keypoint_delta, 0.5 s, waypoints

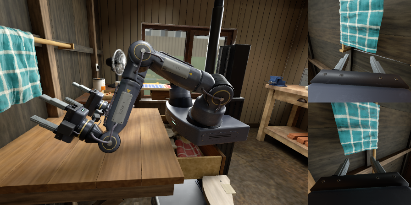R -349 147 607, -86 -50 -8, 50 -87 4, 66. L -331 152 404, -87 -49 -7, -49 87 -4, 66. Base. Camera 1156, 1 28 96, 100 -4 0

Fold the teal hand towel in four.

R422516494501488500516486501 L424526495501485500517485501 B500500500
